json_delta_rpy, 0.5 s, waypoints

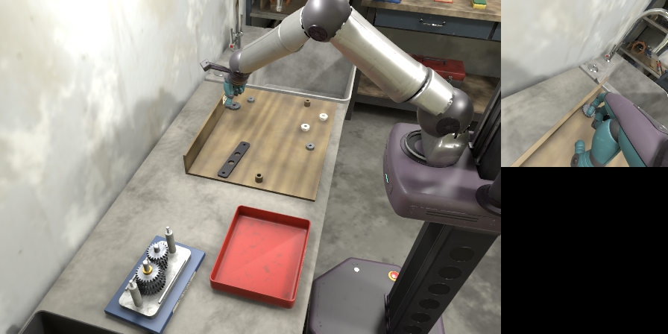R 645 -274 958, 16 5 -99, 24 -97 -1, 32, tips 16 15 108, 16 79 109, 7 44 74, -10 40 66, -22 39 59. Base. Camera 357 810 1697, 13 -72 -68, -98 -20 1

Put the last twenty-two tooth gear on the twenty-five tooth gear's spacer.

{"arm": {"position": {"x": -0.9, "y": -101.0, "z": -54.9}, "rotation": {"roll": 0.0, "pitch": -0.4, "yaw": -13.7}, "thumb": {"thumb_x": 0.0, "thumb_y": -0.1, "thumb_z": 0.0}, "middle": {"middle_x": 0.0, "middle_y": 0.0, "middle_z": 0.1}, "ring": {"ring_x": -0.1, "ring_y": 0.0, "ring_z": -0.4}, "little": {"little_x": 0.3, "little_y": -0.1, "little_z": -0.5}}, "base": {"forward": -0.2, "left": 0.0, "turn_left": 0.0}}
